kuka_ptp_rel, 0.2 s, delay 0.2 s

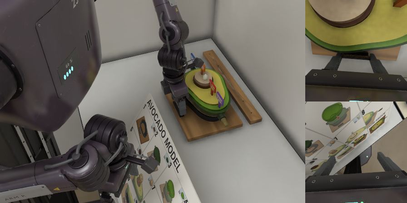R joints -31 8 -27 133 -55 -102 81, 213 -57 198, 9 0 -100, 0 -100 0, 110. L joints -2 82 -61 111 -24 -30 133, 222 390 53, 9 6 -99, 59 -81 0, 71. Torso joints 857. Base. Camera 447 -454 955, -25 66 -71, 95 31 -5

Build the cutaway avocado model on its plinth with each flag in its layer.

L: GRIP(80.9)
